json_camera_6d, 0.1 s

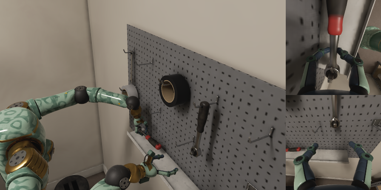R 77 207 699, 82 -6 58, 55 39 -74, 56, tips 0 -34 97, 0 33 97. L 4 187 1126, 29 87 40, -81 45 -37, 9, tips 0 11 96, 0 -9 96. Camera 1896, 0 -88 -47
{"right": {"position": [0.077, 0.207, 0.699], "rotation": [0.180, -0.920, -0.348, 0.550, 0.388, -0.740], "gripper": 0.056, "thumb": [0.000, -0.034, 0.097], "index": [0.000, 0.033, 0.097]}, "left": {"position": [0.004, 0.187, 1.126], "rotation": [0.502, 0.219, -0.837, -0.814, 0.446, -0.372], "gripper": 0.009, "thumb": [0.000, 0.011, 0.096], "index": [0.000, -0.009, 0.096]}}

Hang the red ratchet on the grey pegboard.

{"right": {"position": [0.077, 0.207, 0.699], "rotation": [0.181, -0.920, -0.348, 0.550, 0.388, -0.740], "gripper": 0.056, "thumb": [0.000, -0.034, 0.097], "index": [0.000, 0.033, 0.097]}, "left": {"position": [0.004, 0.183, 1.124], "rotation": [0.502, 0.220, -0.836, -0.814, 0.446, -0.372], "gripper": 0.000, "thumb": [0.000, -0.016, 0.078], "index": [0.000, 0.024, 0.068]}}
